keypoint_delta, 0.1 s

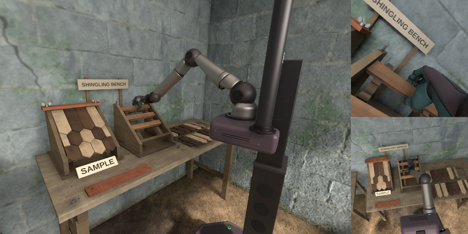R -288 254 1250, -40 82 42, -58 -58 57, 31, tips 15 24 124, 21 70 125, 4 70 125, -13 70 122, -28 68 110. Base. Camera 1264, 1 25 97, 100 -4 0

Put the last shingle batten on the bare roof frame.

R500500500503502497498497503t500497500i500503500m500503500r500503500l500504500
